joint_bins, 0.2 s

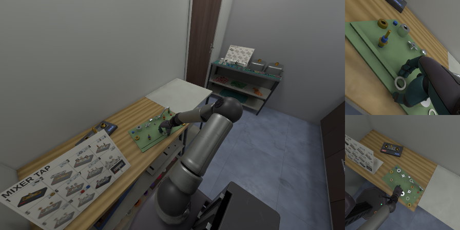R joints 92 57 47 105 -3 18 -73, 407 -321 23, 2 0 -100, 99 17 2, 43, tips 15 18 124, 24 76 125, 6 76 125, -10 40 67, -21 39 60. Torso joints 685. Base. Camera -7 87 756, 46 -56 -68, -77 -64 0

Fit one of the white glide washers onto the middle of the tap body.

128 128 128 128 128 128 128 116 127 128 128 128 128 128 128 128 128 128 128 128 128 128 128 128 128 128 128
